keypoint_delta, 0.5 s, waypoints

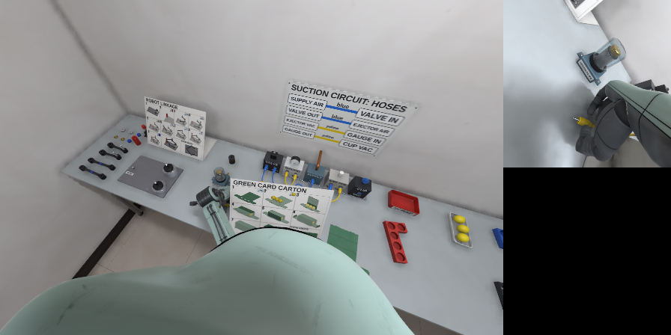R -127 893 390, 20 96 -21, 15 18 97, 14, tips 22 33 129, 23 79 131, 8 53 89, -13 48 79. Base. Head 20 55. Camera 904, 0 82 58, 100 0 0

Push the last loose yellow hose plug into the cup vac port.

R502511497502502505500500496t500504500i500497500m500500500r500500500 B500500500
